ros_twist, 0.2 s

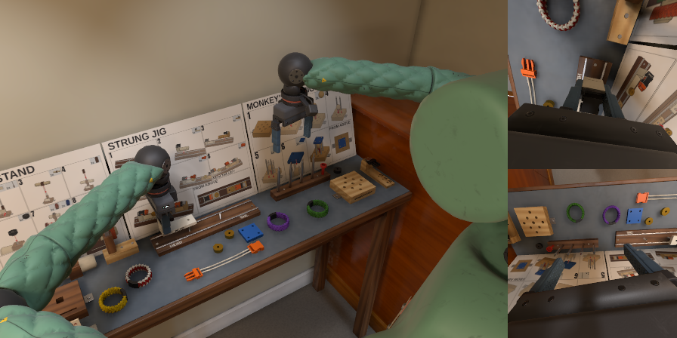R 723 -354 246, 0 0 -100, 0 100 0, 110. L 839 21 75, 0 1 -100, 98 -19 0, 35. Camera 25 376 871, 62 -52 -58, -65 -76 -2

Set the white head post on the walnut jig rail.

right_twist: {linear: {x: -0.002, y: 0.001, z: 0.002}, angular: {x: 0.00, y: 0.00, z: 0.00}}
right_gripper: {position: 0.110}
left_twist: {linear: {x: 0.001, y: 0.001, z: -0.017}, angular: {x: 0.00, y: 0.00, z: 0.00}}
left_gripper: {position: 0.025}
